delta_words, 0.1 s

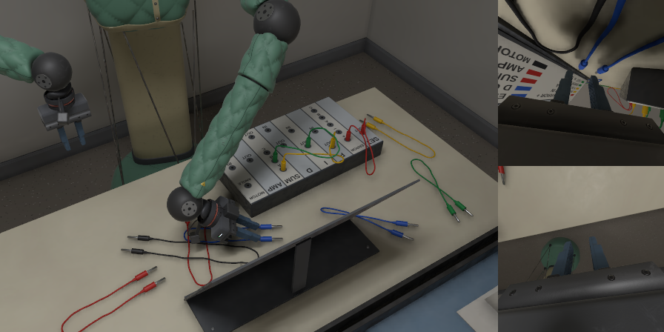R -447 907 1022, 3 100 -4, -85 0 -53, 29. L 13 1096 883, 82 57 4, -5 0 100, 29. Camera 1938, 0 70 72, 100 0 0

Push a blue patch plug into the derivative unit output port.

R right 0 tipaway 0 L right 13 down 15 away 2 cw 1
